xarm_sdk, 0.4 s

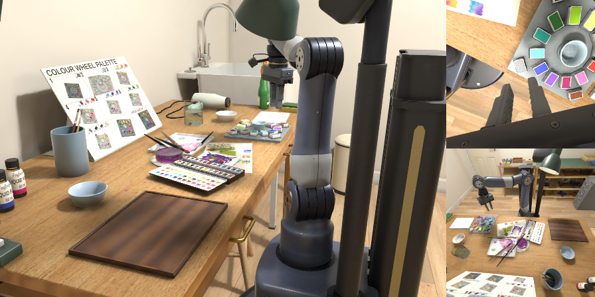R 223 -289 130, 1 1 -100, 72 -69 1, 24. Base. Camera -57 970 402, 33 -89 -32, -94 -35 -1
arm.set_servo_cartesian([223.4, -289.1, 129.6, 179.7, -0.7, 46.1])
arm.set_gripper_position(185)
base.move(0.0, 0.0, 0.0)

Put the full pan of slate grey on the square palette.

arm.set_servo_cartesian([223.4, -289.1, 138.2, 179.8, -0.8, 46.0])
base.move(0.0, 0.1, 0.0)
